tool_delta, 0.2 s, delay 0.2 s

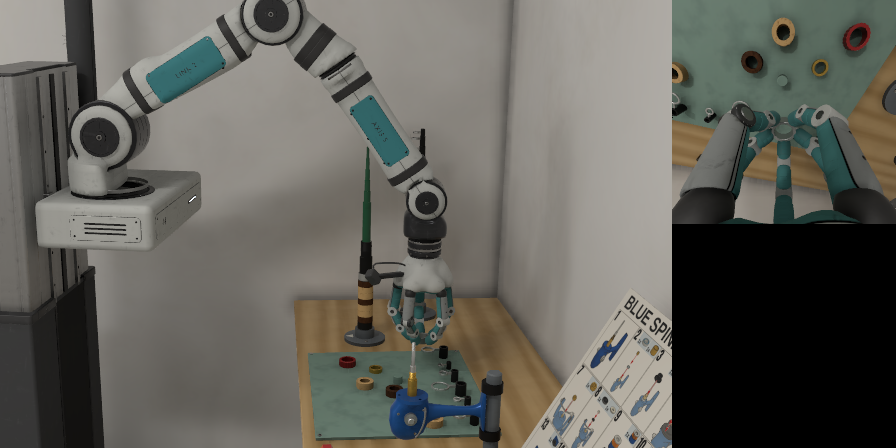R 160 593 1527, 0 100 0, 56 0 83, 26, tips 0 -21 146, 20 -6 146, 12 17 146, -12 17 146, -20 -7 146. Camera 681, 0 25 97, 100 -1 0

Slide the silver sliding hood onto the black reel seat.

R526517405501500488485t500503499i497500498m497496498r502496498l504502498
